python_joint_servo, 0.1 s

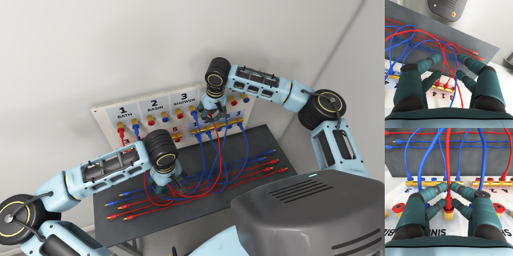R joints 98 22 -90 77 94 -93 -36, 533 -83 310, 5 0 -100, -2 100 0, 2, tips 19 -9 129, 19 9 129, -19 11 129, -19 -12 129. L joints 96 51 -83 133 100 -95 13, 325 134 302, 1 0 -100, -35 94 -1, 28, tips 19 22 131, 19 -22 131, -19 -23 131, -19 23 131. Torso joints 834. Base. Camera 53 144 970, 55 -17 -82, -29 -96 1
right.servo_j([1.709, 0.389, -1.568, 1.340, 1.645, -1.627, -0.636])
right.gripper.move(0.002)
right.move_thumb(0.019, -0.009, 0.129)
right.move_index(0.019, 0.009, 0.129)
right.move_middle(-0.019, 0.011, 0.129)
right.move_ring(-0.019, -0.012, 0.129)
left.servo_j([1.677, 0.884, -1.456, 2.317, 1.748, -1.667, 0.232])
left.gripper.move(0.028)
left.move_thumb(0.019, 0.022, 0.131)
left.move_index(0.019, -0.022, 0.131)
left.move_middle(-0.019, -0.023, 0.131)
left.move_ring(-0.019, 0.023, 0.131)
torso.move(0.834)
base.move(0.000, 0.000, 0.000)

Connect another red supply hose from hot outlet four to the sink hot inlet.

right.servo_j([1.726, 0.415, -1.579, 1.396, 1.658, -1.620, -0.604])
right.gripper.move(0.000)
right.move_thumb(0.019, 0.018, 0.110)
right.move_index(0.019, -0.030, 0.095)
right.move_middle(-0.019, -0.030, 0.095)
right.move_ring(-0.019, 0.030, 0.095)
left.servo_j([1.679, 0.883, -1.454, 2.315, 1.752, -1.669, 0.231])
left.move_thumb(0.019, 0.023, 0.131)
left.move_middle(-0.019, -0.022, 0.131)
left.move_ring(-0.019, 0.022, 0.131)
torso.move(0.833)
base.move(0.001, 0.000, 0.001)
